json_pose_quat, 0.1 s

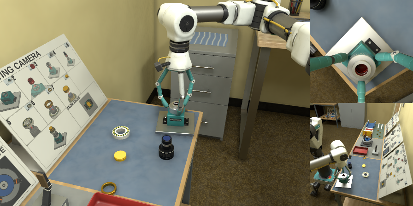R 448 -308 75, 0 1 -100, 39 -92 -1, 57, tips 0 -35 199, 30 18 199, -30 17 199. Base. Camera 319 485 582, 21 -82 -52, -97 -25 0
{"arm": {"position": [0.448, -0.308, 0.075], "rotation": [0.004, -0.980, -0.197, -0.001], "gripper": 0.057, "thumb": [0.000, -0.035, 0.199], "index": [0.030, 0.018, 0.199], "middle": [-0.030, 0.017, 0.199]}, "base": [0.000, 0.000, 0.000]}

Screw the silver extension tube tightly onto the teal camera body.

{"arm": {"position": [0.449, -0.308, 0.075], "rotation": [0.005, -0.909, -0.416, 0.000], "gripper": 0.049, "thumb": [0.000, -0.031, 0.199], "index": [0.027, 0.016, 0.199], "middle": [-0.026, 0.016, 0.199]}}
